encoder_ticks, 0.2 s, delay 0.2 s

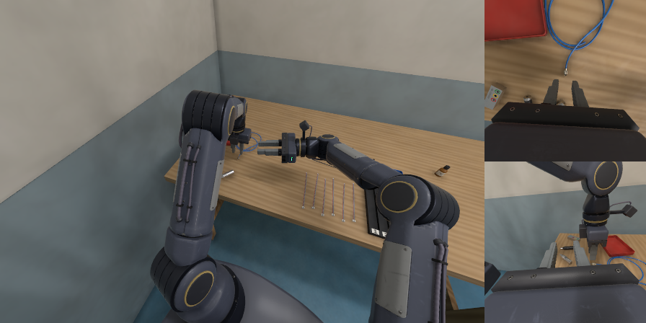R joints -20 68 9 56 59 73 69, 504 236 179, -37 92 -15, 93 38 0, 32. L joints -7 41 -36 75 5 61 173, 549 368 63, 3 1 -100, 25 -97 0, 26. Torso joints 430. Camera 42 42 643, 58 35 -73, 51 -86 0
1823,2826,2148,2682,2717,2874,2831,32,1964,2517,1636,2896,2103,2741,4012,26,430

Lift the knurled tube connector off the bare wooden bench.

1823,2827,2148,2682,2717,2874,2831,32,1943,2561,1574,2921,2178,2699,3969,23,430
